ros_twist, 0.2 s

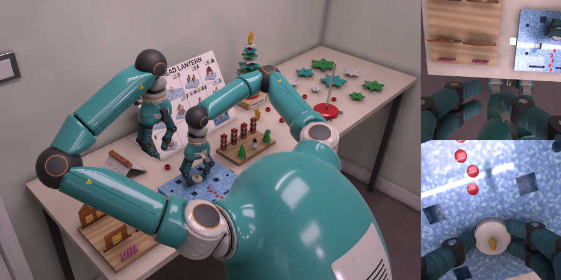R 421 -56 37, -1 2 -100, 26 97 2, 29, tips 0 -23 145, 12 23 146, -12 23 146. L 342 147 306, 0 0 -100, 0 -100 0, 17, tips 0 17 145, 12 -17 147, -12 -17 147. Base. Camera -364 642 937, 59 -57 -58, -69 -72 0

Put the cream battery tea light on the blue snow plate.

right_twist: {linear: {x: 0.000, y: 0.000, z: 0.000}, angular: {x: 0.00, y: 0.00, z: 0.00}}
right_gripper: {position: 0.032}
right_thumb: {thumb_x: 0.000, thumb_y: -0.049, thumb_z: 0.012}
right_index: {index_x: 0.000, index_y: 0.048, index_z: 0.011}
right_middle: {middle_x: 0.000, middle_y: 0.041, middle_z: 0.008}
left_twist: {linear: {x: 0.000, y: 0.000, z: 0.000}, angular: {x: 0.00, y: 0.00, z: 0.00}}
left_gripper: {position: 0.017}
left_thumb: {thumb_x: 0.000, thumb_y: 0.000, thumb_z: 0.000}
left_index: {index_x: 0.000, index_y: 0.000, index_z: 0.000}
left_middle: {middle_x: 0.000, middle_y: 0.000, middle_z: 0.000}
cmd_vel: {linear: {x: 0.000, y: 0.000}, angular: {z: 0.00}}
